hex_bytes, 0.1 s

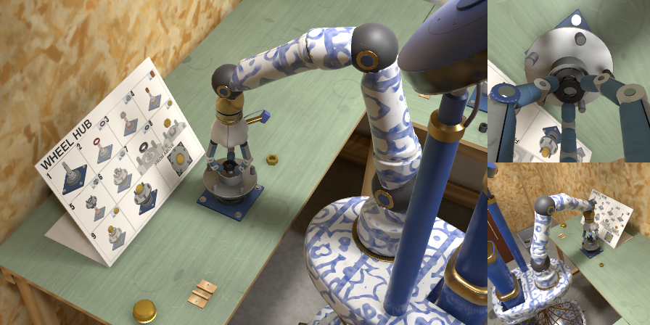R -32 1233 1165, 0 100 0, -8 0 -100, 30, tips 0 -22 146, 20 12 146, -21 12 147. Base. Camera 2203, 0 73 69, 100 0 0

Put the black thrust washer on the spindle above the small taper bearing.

801802817800800800E46800800800800800800800800800800800800
